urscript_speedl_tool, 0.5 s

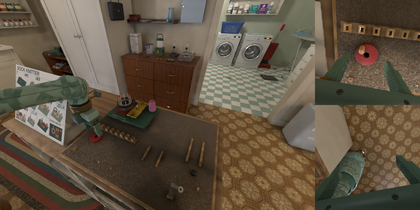R 447 237 24, 0 100 -1, 91 0 -41, 110. L -281 401 350, 0 100 1, 86 0 -52, 68. Base. Camera 470, 0 60 80, 100 0 0

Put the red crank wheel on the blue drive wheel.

speedl(in_tool([0.000, 0.000, 0.000, 0.00, 0.00, 0.00]), a=5) # right
rq_move(0) # right
speedl(in_tool([-0.006, -0.001, 0.004, 0.00, 0.00, -0.07]), a=5) # left
rq_move(96) # left
set_base([0.000, 0.000, 0.000])
